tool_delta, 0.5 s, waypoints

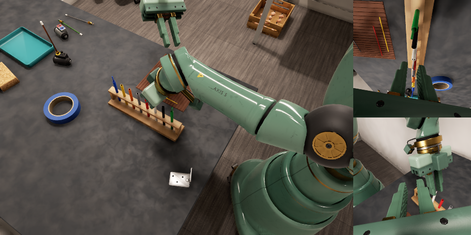R -8 446 503, 26 41 -88, -91 -19 -36, 18. L -57 562 407, -33 89 32, -68 0 -73, 18. Camera 705, 1 86 52, 100 -1 0

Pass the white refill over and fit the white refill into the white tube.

R500500500 L464500429
